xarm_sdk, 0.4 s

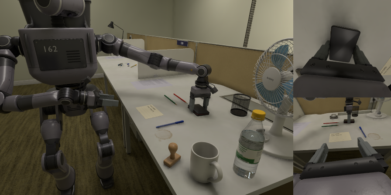R 351 208 103, 0 97 -24, 99 3 11, 94. L 422 653 17, 0 -4 -100, -10 -99 4, 72. Camera 1138 94 436, -87 31 -38, 34 94 -1
right.set_servo_cartesian([350.7, 208.5, 102.9, 154.9, -74.3, 116.0])
right.set_gripper_position(850)
left.set_servo_cartesian([421.9, 652.7, 17.0, 177.9, -0.4, -5.5])
left.set_gripper_position(647)

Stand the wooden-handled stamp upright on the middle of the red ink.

right.set_servo_cartesian([350.8, 208.4, 102.9, 154.9, -74.3, 116.0])
left.set_servo_cartesian([421.7, 652.6, 17.1, 178.3, -0.6, -5.5])
left.set_gripper_position(764)
